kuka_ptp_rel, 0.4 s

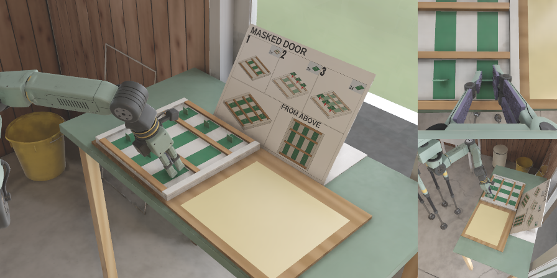R joints -82 96 83 129 102 80 -61, 675 131 47, 39 9 -92, 22 -98 0, 21. Torso joints 618. Camera 273 -821 854, 39 72 -58, 88 -48 -1

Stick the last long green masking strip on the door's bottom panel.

GRIP(33.6)
